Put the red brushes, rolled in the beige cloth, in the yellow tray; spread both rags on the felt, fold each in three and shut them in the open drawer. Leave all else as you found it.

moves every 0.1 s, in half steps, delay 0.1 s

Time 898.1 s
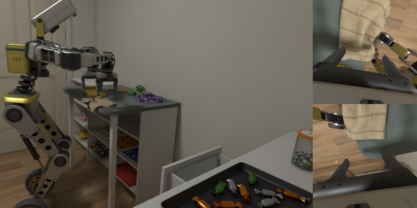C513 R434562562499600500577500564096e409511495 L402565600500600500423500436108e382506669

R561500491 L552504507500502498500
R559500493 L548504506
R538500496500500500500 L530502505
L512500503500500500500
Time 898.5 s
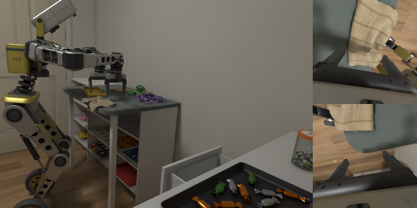C513 R449562560500600500577500564100e411511499 L414566602500600500422500437108e383507667

hold
hold
hold
hold
hold
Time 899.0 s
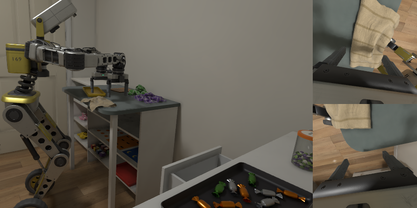C513 R451562560500600500577500564100e412511499 L416566603500600500422500437108e383507667

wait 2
Re500510500 L507520497
L511540496500502500500
L513548495
L513544497500502500500
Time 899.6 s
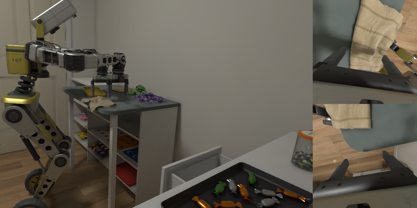C513 R451562560500600500577500564100e412513499 L418571602500600500422500438108e383510666

L509540498500502500500
L504532499
L500528498
L500526498
